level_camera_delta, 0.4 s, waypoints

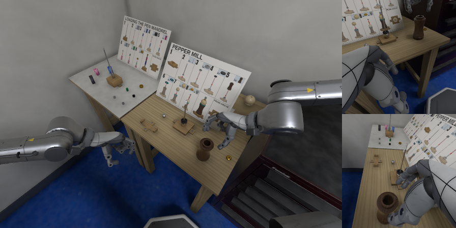R 159 490 303, -37 91 -16, -41 0 91, 68, tips 12 9 134, 26 93 135, 7 93 135, -11 44 71. L -180 562 251, 32 88 -36, -74 0 -67, 27, tips 15 -21 122, 17 -81 123, 7 -47 80, -11 -43 71. Base. Camera 625, 0 76 65, 100 0 0

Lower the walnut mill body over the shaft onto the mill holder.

R482541491500500500501t500500500i500501500m500500500r500500500 L500500499500500500501t500501500i500500500m500500500r500500500 B500500500
